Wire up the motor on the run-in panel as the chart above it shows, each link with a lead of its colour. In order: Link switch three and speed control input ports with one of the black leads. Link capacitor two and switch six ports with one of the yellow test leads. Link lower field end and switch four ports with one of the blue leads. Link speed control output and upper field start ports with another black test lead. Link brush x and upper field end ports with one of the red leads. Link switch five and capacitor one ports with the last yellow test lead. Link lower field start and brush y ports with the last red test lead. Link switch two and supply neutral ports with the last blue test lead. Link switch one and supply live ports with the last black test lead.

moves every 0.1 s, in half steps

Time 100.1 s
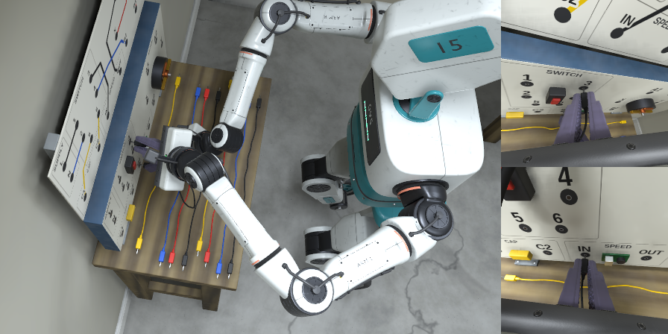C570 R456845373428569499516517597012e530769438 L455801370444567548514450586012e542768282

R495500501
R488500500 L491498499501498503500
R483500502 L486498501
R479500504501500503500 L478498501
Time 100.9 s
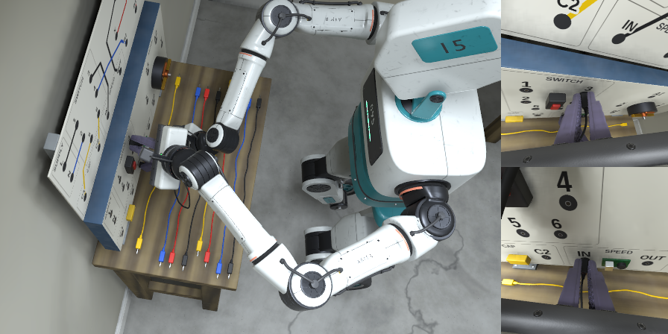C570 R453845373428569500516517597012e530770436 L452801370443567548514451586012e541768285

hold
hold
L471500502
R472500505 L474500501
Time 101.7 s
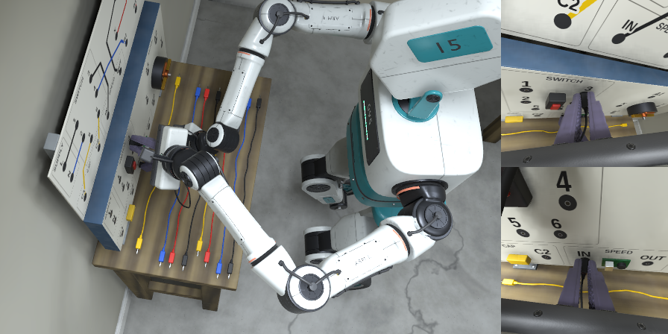C570 R453845373427569499515517597012e530770437 L452801370443567548514451586012e541768284

R505500499
hold
hold
R502500501500500500510 L502498497501500498511
R500500500 L499498497
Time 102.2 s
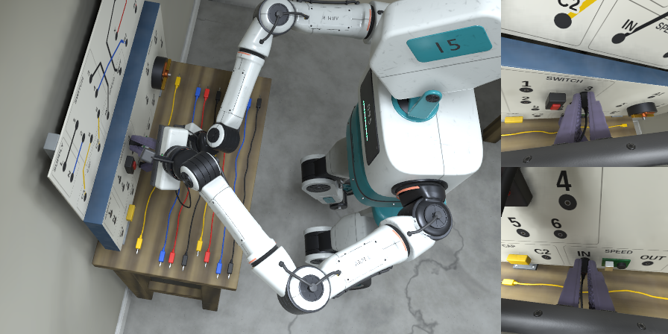C570 R453845373427568499515517597012e530770437 L452801370443566548514450586012e542768283

hold
L501498498
R503500499 L504498498
R505498499 L505500499
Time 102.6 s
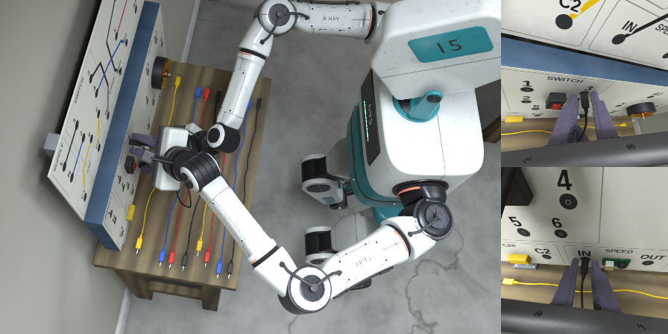C570 R454845373427568499515517597022e530770437 L453801370443566548514450585023e542768283

R509494501 L509498496
R513490501 L514492492
R522484501 L519484483
R525476505500500500506e504472509 L523482472498496499500
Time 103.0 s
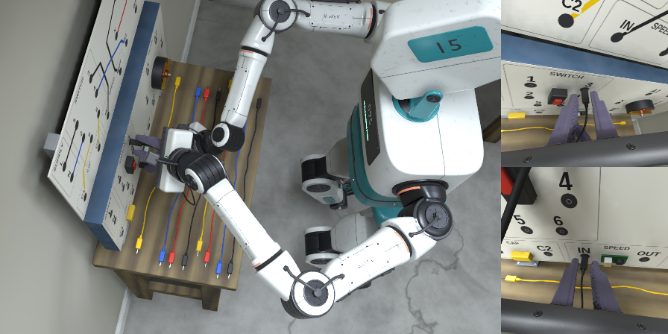C570 R456843373427568499515517597022e530768439 L455799368443566548514450585023e544767280

R517476515 L525490452497490498500
R506482529501502498500 L527504434497486498500
R497488545501506498500 L521522420495480497500
R496490558503510499500 L517538415493474496500
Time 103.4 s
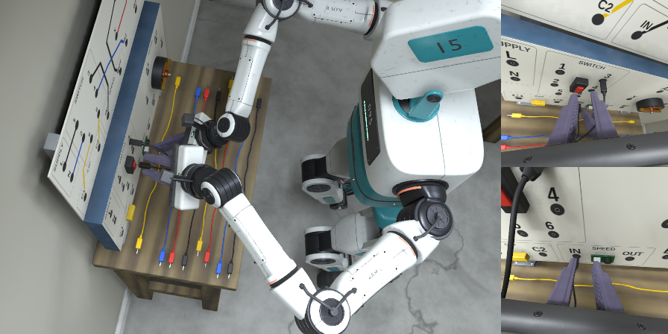C570 R459838379427569501517517597028e531763444 L461799354439568540504452588023e550766271

R506496573503520499500 L515558423491470495500
R517500586505528499500 L511574433491470495500
R524502595506534497500 L509582436491468495500
R527502597507536500500 L509586441491468495500
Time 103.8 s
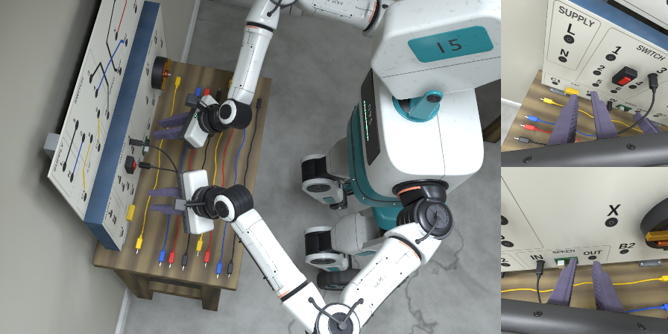C570 R461838395429569514532514594028e532760451 L463812340434572523484457589023e555770266

R526510594507536500500 L503588446491468495500e493520505
R526518591508538498500 L496588456491466495500e481516517
R527528585508538498500 L485586466491466495500
R525536580508536498500 L477586473491466495500
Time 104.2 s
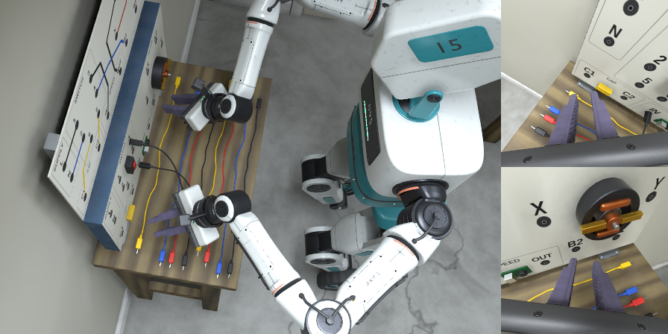C570 R467840416437568537557509581028e532761454 L463832329434575501460464584023e551775269

R525540577506536497500 L472584477489464496500
R523540576507536500500 L472580481489464496500
R518538568507536500500 L475570488491464495500
R511534557505536499500 L477554491491464495500
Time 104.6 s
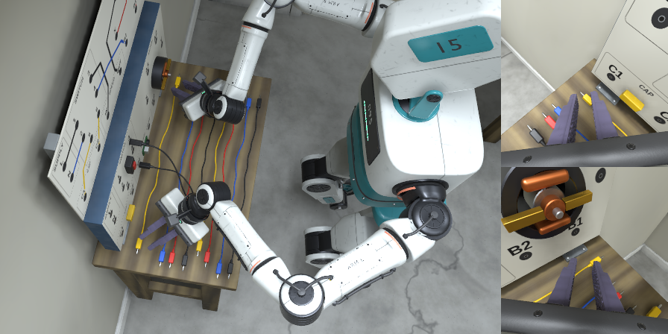C570 R473850434453566558580504560028e531768454 L457852324441577475435473571023e541782282

R501528547505534499500 L481534501490464497500
R495524536508532498500 L485518510490464497500
R492522530508532498500 L490510513491466495500
R492520525505528499500 L491508511493470496500
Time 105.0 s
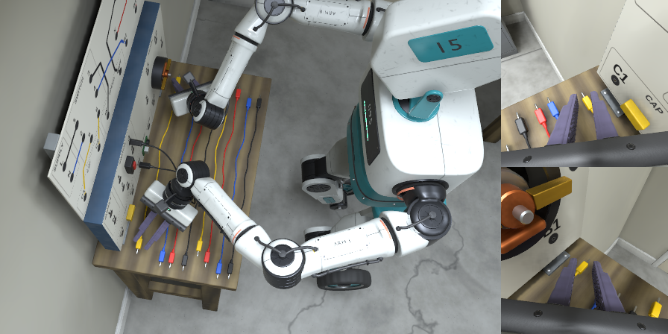C570 R472856443471563572593500537028e530776448 L453857325454576455417480552023e534787301

R493514519503520499500 L492506509494478499500
R497508512502514501500 L496502507496486500500
R497502505 L499500502498492499500
hold
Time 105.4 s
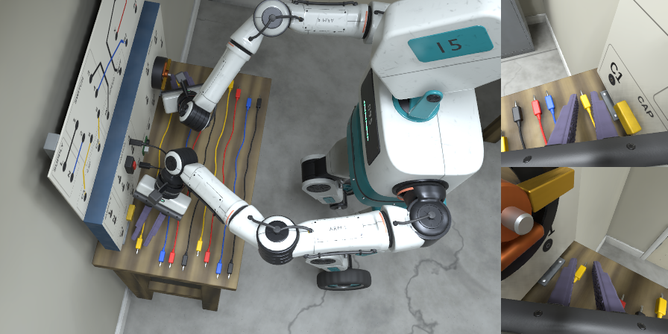C570 R471858446480562576596500526028e529781444 L452858326461575447411483541023e532789312

R500500500500500500500
hold
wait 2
L499498502
hold
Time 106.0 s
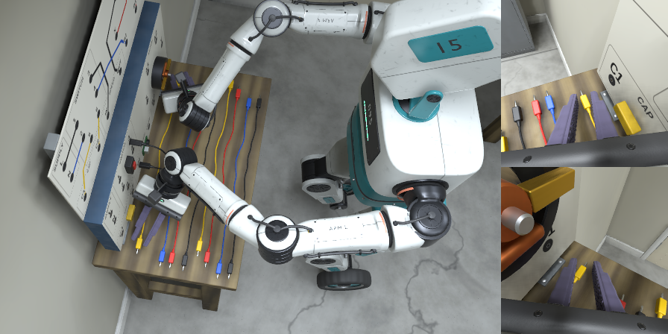C570 R471858446480562576596500526028e529781444 L452858326461576447411483541023e532789312

hold
hold
R496506500 L496506500
R493512500 L493514500500502500500
R493520500 L493522500
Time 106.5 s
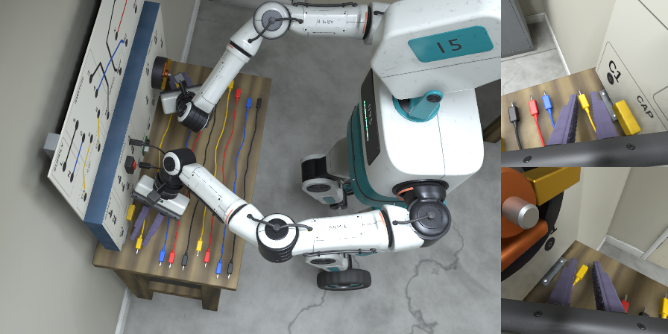C570 R470860447480562576597500526028e529782444 L451860326461576448411483542023e532789313

R494524499 L494524499
R496520500 L496520500
R497512501 L497512501
R500506500
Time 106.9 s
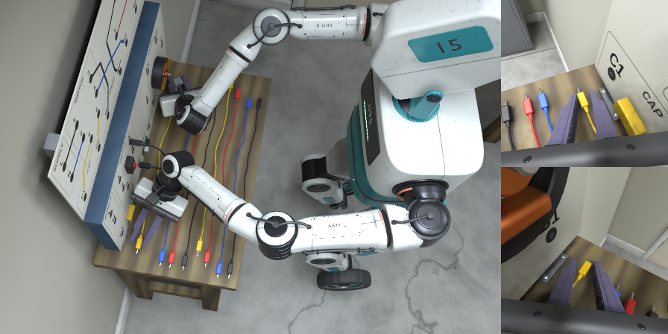C570 R470864447480562576597500526028e529785442 L450863326461576448411483542023e532792315

L500502500
R500500500502500501496
hold
R500502500500500500500
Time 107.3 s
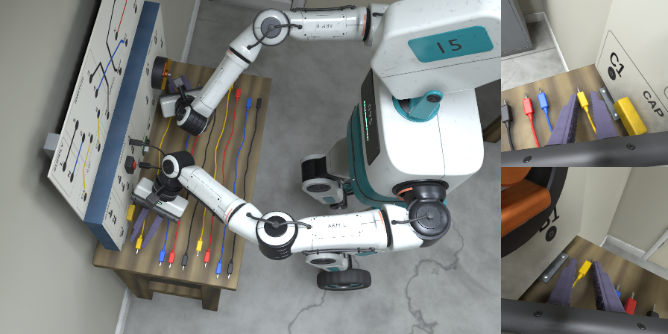C570 R470864447479561576596500526028e529785441 L450864326460576448411483542023e532792315

hold
hold
hold
R500500500500500500496 L500502500500500500496
hold
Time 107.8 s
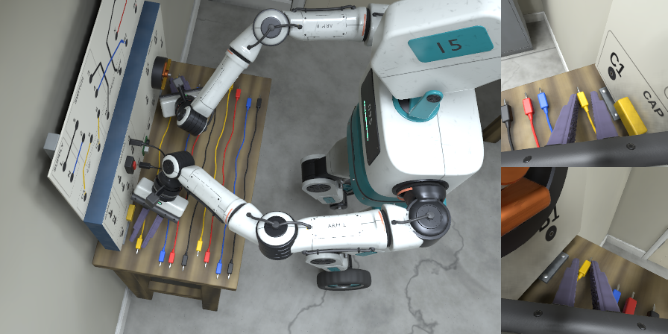C570 R470864447479561576596500526020e529785441 L450864326460576448411483542023e532792315

L500502500
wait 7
R500500500500500500496 L500500500500500500496
hold
R500502500
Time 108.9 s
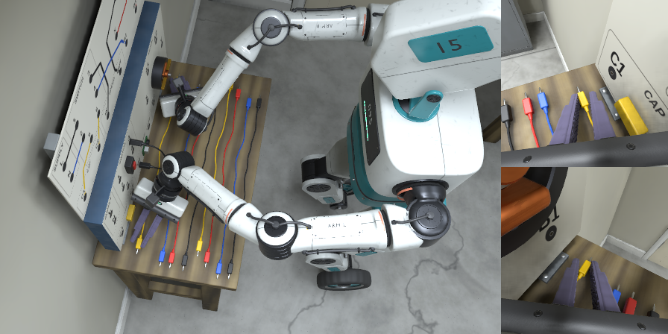C570 R470864446479561576596500526020e529785441 L450864326460576448411483542019e532792315

hold
hold
hold
hold
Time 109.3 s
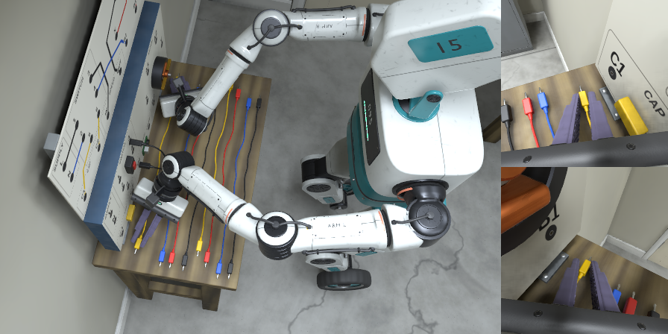C570 R470864446479561576596500526016e530786441 L450864326460576448411483542015e532792315

hold
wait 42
R500500500500500500492 L500502500500500500493
R500500500500500500492 L500502500500500500493
R500500500500500500492 L500500500500500500493
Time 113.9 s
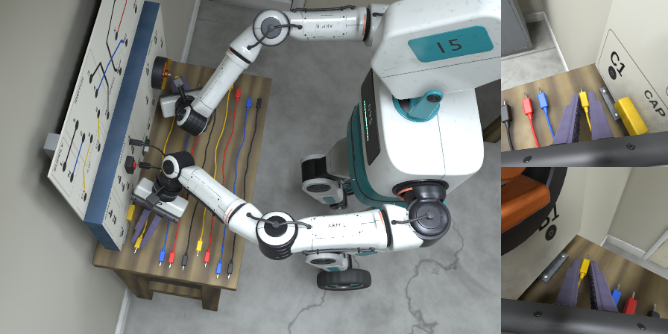C570 R470864446479561576596500526016e530786441 L450864326460575448411482542012e532792315

L500502500500500500494
R500500500500500500494 L501500498500500500494
R500500500500500500494 L501500498500500500494
R500500500500500500494
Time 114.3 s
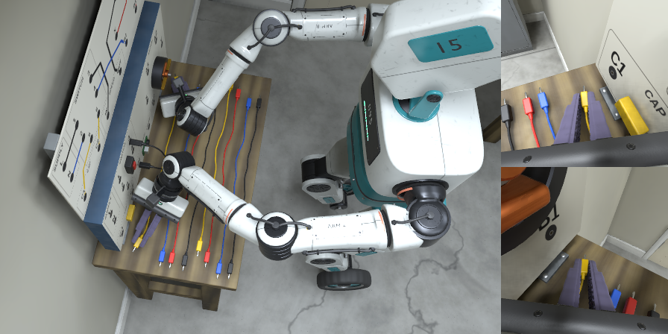C570 R470864446479561576596500526012e530786441 L450864326460576448411482542012e532792315

hold
hold
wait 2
R500494500 L500494500
R502486501 L500486500
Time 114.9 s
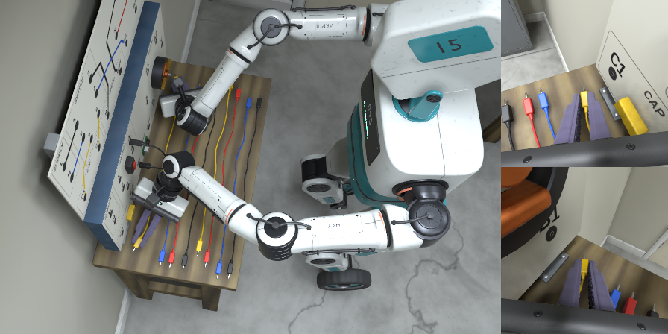C570 R470864446479561576596500526012e529785441 L450864326460576448411482542012e532792315

R505476499 L499476497500502500500
R512470491499498502500 L500470496500506500500
R527468477496492502500 L503470490502514501500
R546470464495488504500 L508474486502524501500
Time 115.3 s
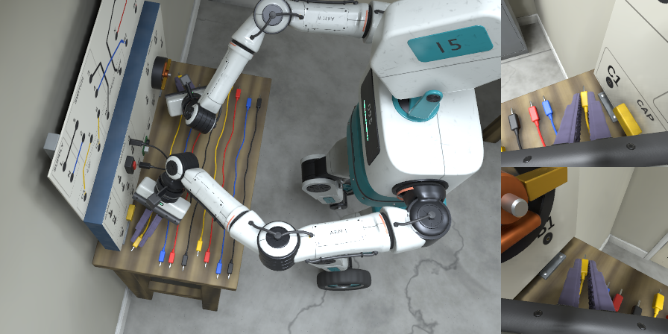C570 R473858444476562574596501529012e529779445 L451858325457576451414482547012e532788309

R560472452493486508500 L510476483503530502500
R569474445491484508500 L516480481506534501500
R570474448489480507500 L532480484504536500500
R568472454489478507500 L552482491504536500500
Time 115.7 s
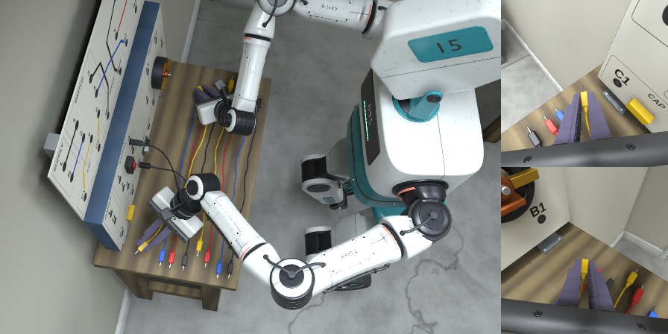C570 R487852433462565566590510542012e530770451 L455853321445576465429479567012e538783288

R563468463487476511500 L574480499504534500500
R558464469486474513500 L594480506504534500500
R555462469487474511500 L603480509504532500500
R552464470487474511500 L604482507504532500500
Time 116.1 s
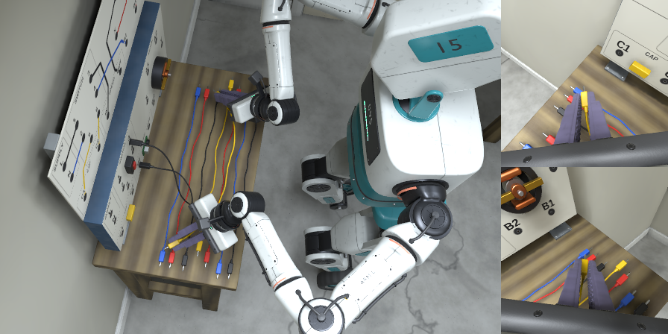C570 R502843424442567547577525559012e533762457 L477847322437576486451475584012e551779269

R546464469486472513500 L594482509504530500500
R532464465486472513500e513470514 L581482512504528500500
R502468453486472513500e510474510 L552484518503522499500
R471472442486470513500e510482510 L519488523501514498500
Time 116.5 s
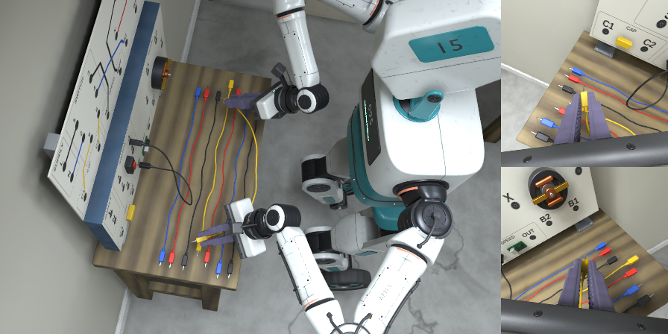C570 R506835415428564525559539571012e535756461 L492844325435576500468472591012e564778257

R449474433485470514500 L492488525500510500500
R436474428484468516500 L478488529500506500500
R430472425484468516500 L474488529503504499500
R428474426485468514500 L474488529502506501500
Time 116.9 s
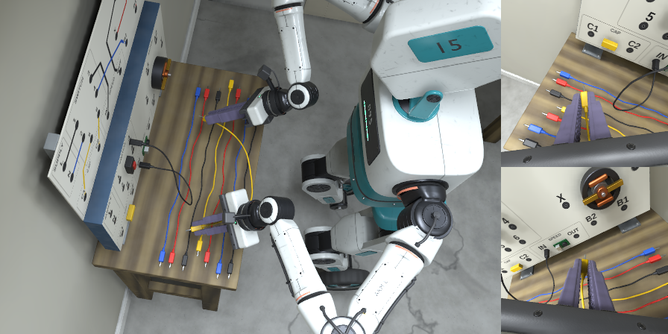C570 R492829399418557499536553577012e537755464 L487841331435576504473472592012e560777260

R428474426485468514500 L474488529502506501500
R429476427485470514500 L470488531502508501500
R432484430487476511500 L461496535502514501500e479490520
R437494433492482507500e489514480 L448504537502520501500
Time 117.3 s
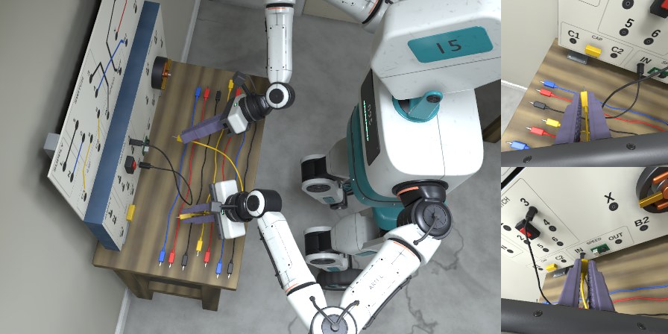C570 R476825383415548478516563576012e537758466 L480840339435576511481471594012e555775264

R439502437495490504500e484512460 L436510542503528502500
R440510440e481516450 L432516546505534503500
R445514443e482520443 L432522546506536501500
R451512449e486518448 L435518541506534501500
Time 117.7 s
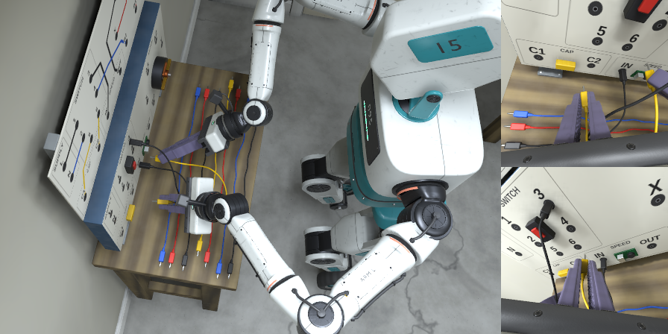C570 R464826370415547475513564576012e533761455 L465843349440575529505467594012e550776270

R463510460e491514460 L450510531505526503500
R476506474 L467506520502516504500
R489504487 L485504510
L496502502500502500500
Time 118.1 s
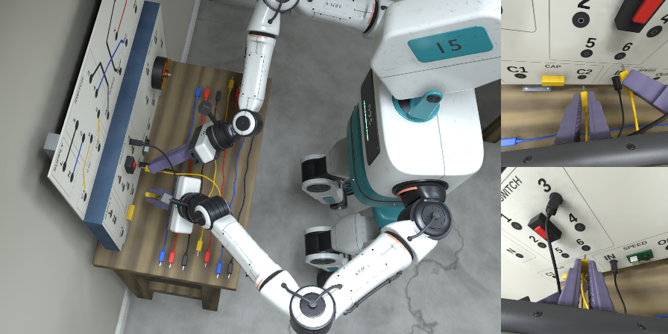C570 R459828365415547475513564576012e531763448 L458844353442573536515466593012e547777274

R500500500
L500500500
hold
R497500501 L497500501
R489500503 L490502501498500499500
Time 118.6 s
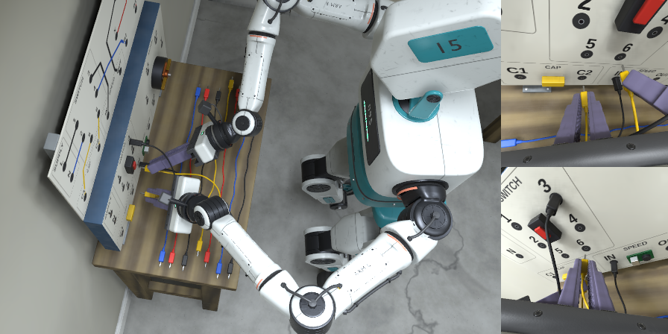C570 R459828365415547475513564576012e531763448 L458844353442573536516466593012e546777274

R484500504 L484502504499500497500
R482500503 L479500504
R482500503 L482500503
R485500503 L485500503
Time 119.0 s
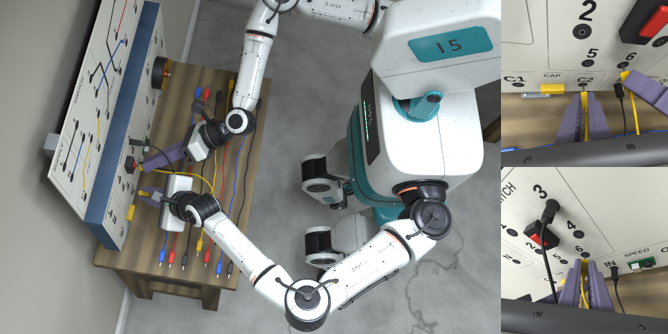C570 R455828366415547475513564576012e531764448 L454845353443574536515466593012e544777277

R487500502 L486500501
R492500502
R492500502499500502500 L496500502
hold
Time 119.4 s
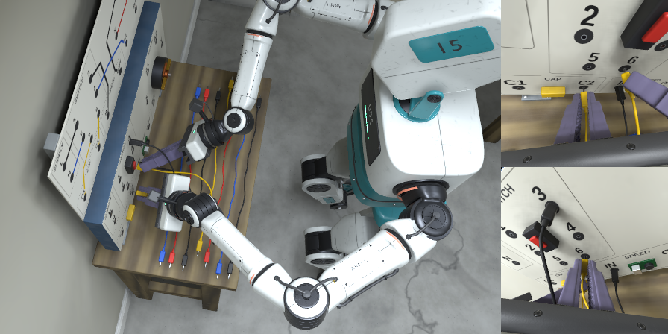C570 R454828366416547474513564576012e531764448 L453845353443574536515466593012e544778278

hold
hold
R489500503 L492500502
R482500503 L485500503
R477500503 L479500504501500503500
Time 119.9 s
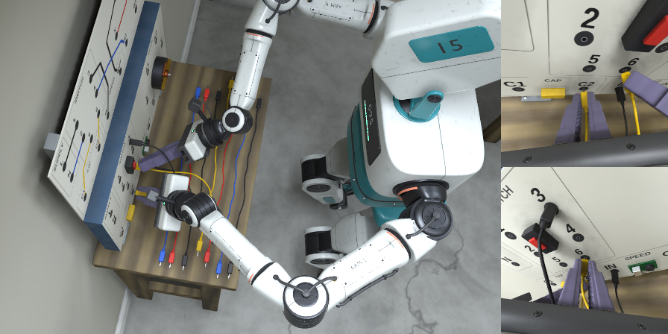C570 R453828366416547474512564575012e531764449 L452845354444574536515466593012e543778279

R472500505501502503500 L476500505
R465500505501504505500 L469500505501500505500
R461502507 L464500507500498507500
R464500507 L469500505
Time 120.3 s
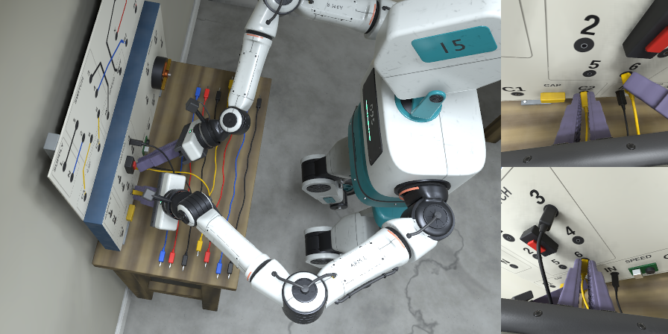C570 R452828366415547475513564576012e531765448 L450845354444575536515467593012e542779281

hold
hold
R479500504498502503500 L483500502502500504500
R492500502 L493500500
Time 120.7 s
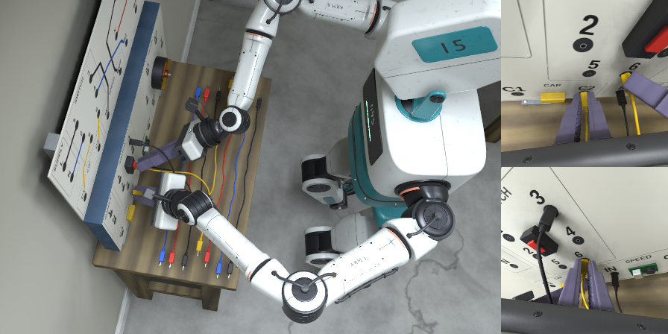C570 R452828366416547474513564576012e531765448 L450845354444575535515467593012e542778281

R500500500499502502500 L501500498
R504500500 L505498499502500501500
R506500501 L505498499
hold
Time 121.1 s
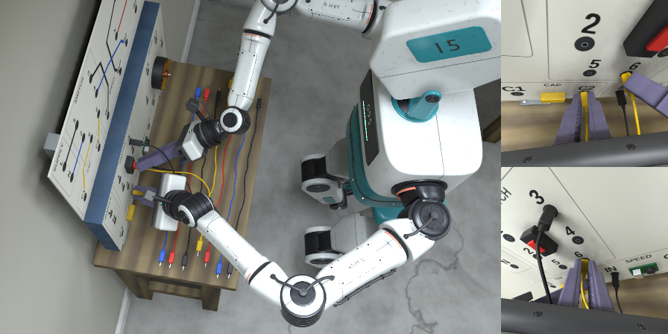C570 R452828366415546474512565575012e531765449 L450845354443574536515466593012e543778280

hold
R502500501500500500510 L503498499498500499510
R499500502 L500498500
L500498500500500500500
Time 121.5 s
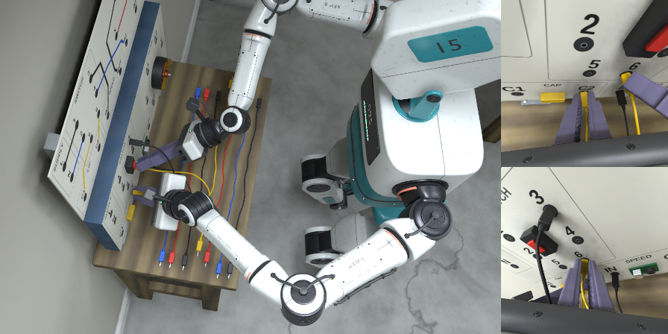C570 R452828366415546474512565575014e531765449 L450845354443574536515467593012e542778280

R502500501
R503500499 L505500499
R505500499 L505500499
R512496500 L509496496
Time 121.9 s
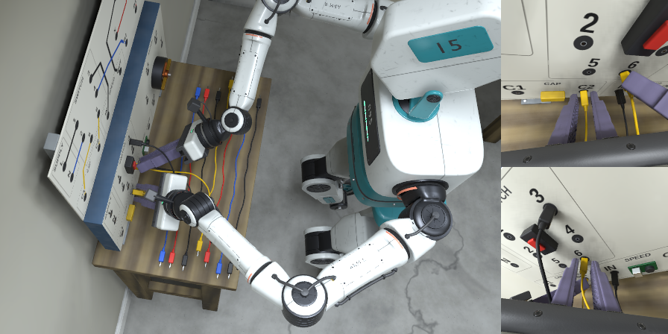C570 R453828366415546474512565575022e531765449 L451844354443574536515466593022e543778279

R517492503e504482505 L513490494
R525488508e506480510 L517482487
R536486514 L520472482498496499500
R545486526 L512460468498488496500
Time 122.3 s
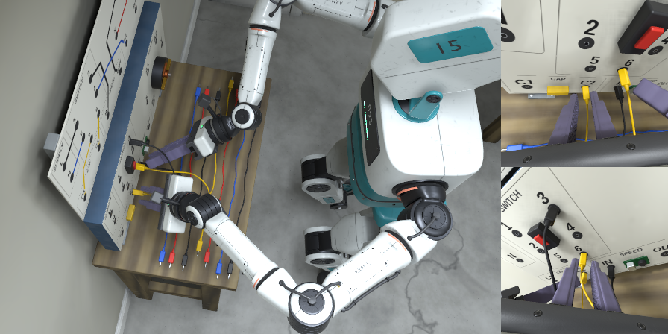C570 R459825368415546474512565575022e532762451 L454840351443574535514467593022e545776276

R550486538501502498500 L505454456498482496500
R549494547501508494500 L498460448496476495500
R543502553502514492500 L494472446494470494500
R530510552504522489500 L496488447494468494500
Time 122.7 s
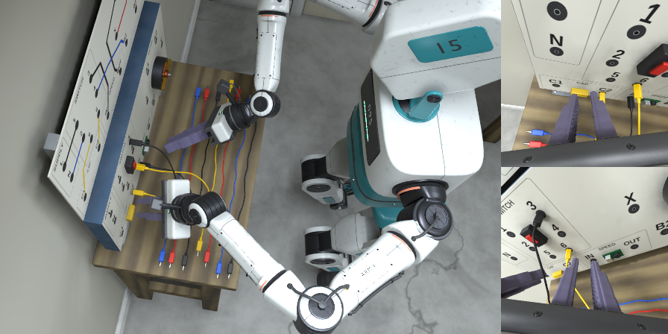C570 R470824380416550481521563575022e535758459 L454831339440578520493470595022e548770273

R521518551506528485500 L502502453496470495500
R519522548507532483500 L503508455496470495500
R518522549506532482500 L505512459494470494500
R516524553506532482500e498494487 L507518465494472494500
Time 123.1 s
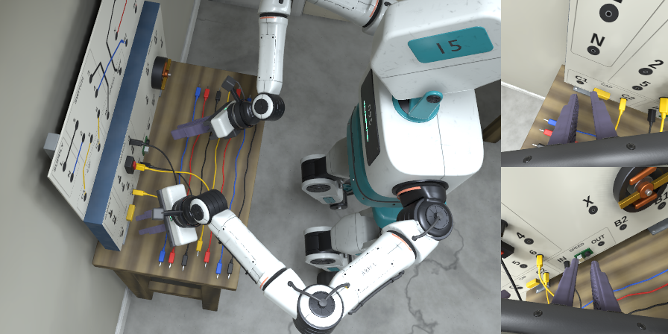C570 R474829391421561503545556570022e534757457 L455833329441580503470474592022e548769274

R515528557506532482500e498496487 L509526468494472494500
R514532564507532483500 L512536472494472494500
R511536569507532483500 L514544476494472494500
R509540572506532482500 L515548479496470495500
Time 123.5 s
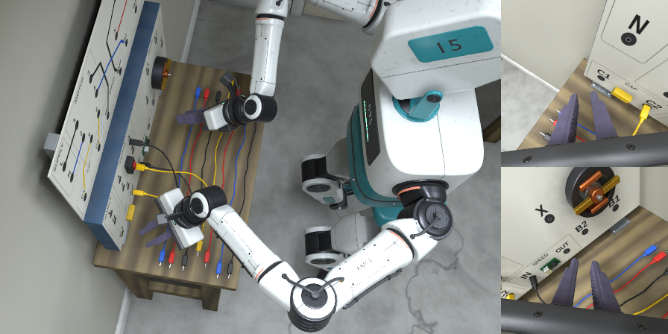C570 R477836405433570524568545558022e534757456 L458842323445583487450479584022e545770277

R511540573505532484500 L514548480496470495500e484508523
R511540573506532485500 L516550481494472494500
R509538572507532483500 L516548481494472494500
R509538568506530482500 L515544483496472495500
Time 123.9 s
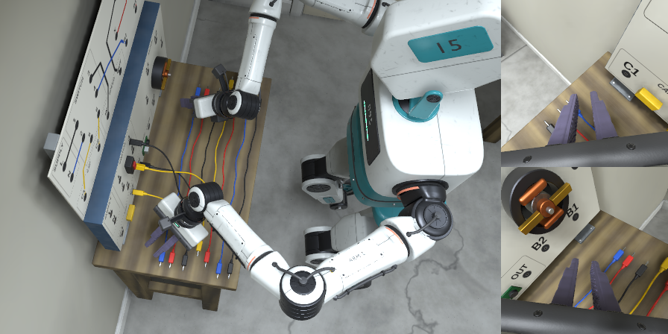C570 R479845421450576542585533541022e533762458 L462853319453584473431485571022e541773283

R509534561506530482500 L511538485496470495500
R506530550506532482500 L506526490495468493500
R504526537506532485500 L501518494495468493500
R502522529506530485500 L499508497494468494500
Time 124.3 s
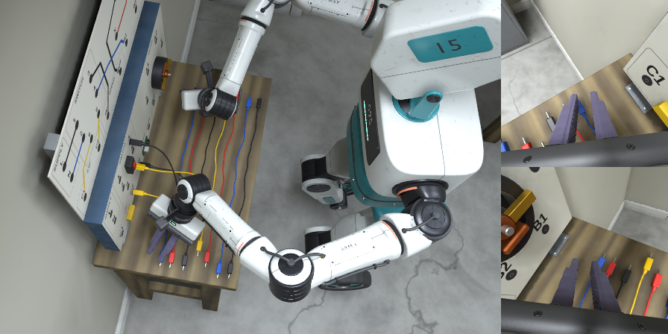C570 R480851431469579553595522523022e532767456 L462858317464585461417490555022e537777292

R501520526506530482500 L500504500494468494500
R502520524506532482500 L496502502494468494500
R502520524506532485500 L496504502494468494500
R502520524505530487500 L496502502494470494500
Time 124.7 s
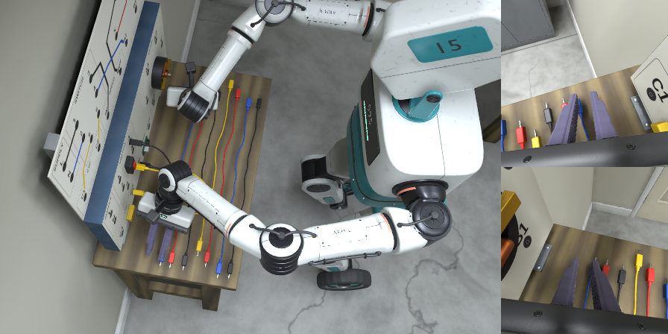C570 R481856437497578562600507496022e530775449 L462859317481584449405497530022e532781306

R501518522505526487500 L497502501494472494500
R498514520504520489500 L497502501496478495500
R493516524503516488500 L495506501497486498500
R493516524499512486500 L493506500498494499500
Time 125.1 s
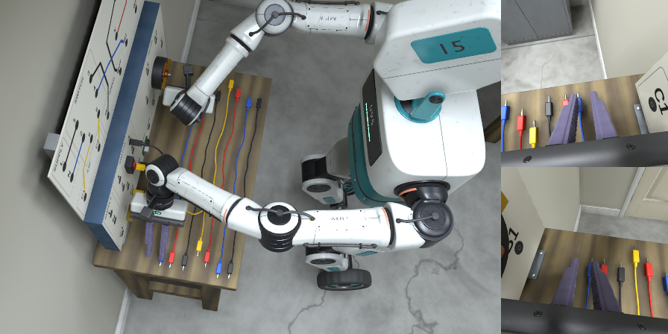C570 R482857438502577564599508487022e529779444 L462859317491583445401500516022e531785318

hold
R500508521499510478500 L496502500500500500500
hold
hold
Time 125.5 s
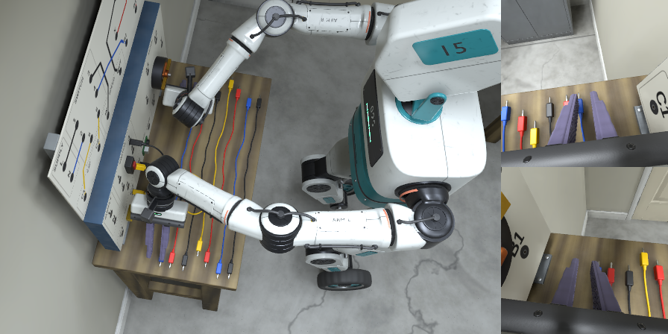C570 R479857440495573568598516490022e529779444 L463858316491583445401500516022e531785318

R498508499498502496500 L494506503
hold
hold
L503500495
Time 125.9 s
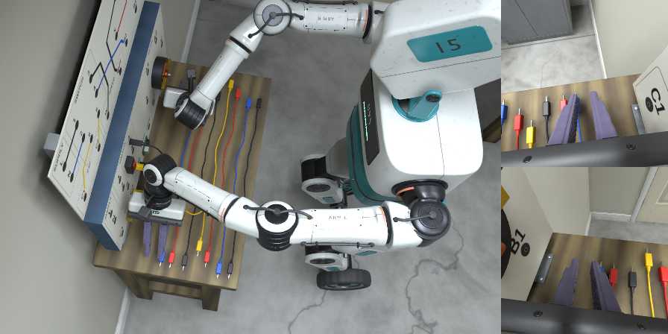C570 R478858440495573568598516491022e529779444 L461859317491583445401500516022e531785319

R503500499
hold
hold
R502500504500500493500
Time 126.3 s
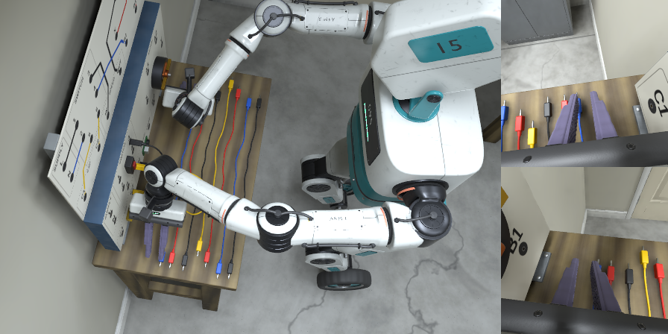C570 R479859439497574567598514489022e529779443 L462859317491583445401500516022e531785318

R507498504503494488500
R508498502505490484500
R509498501506488482500
R506500501506488482500
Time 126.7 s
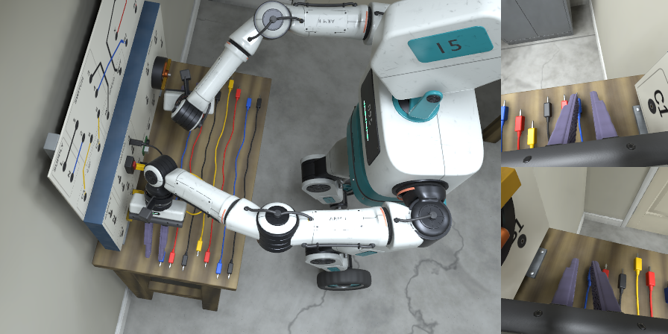C570 R481858439501572569600502497022e529780442 L462859317491583445401500516022e531785318

R501500503504490486500 L499500502
R498498503 L498500503
hold
hold
R500500500
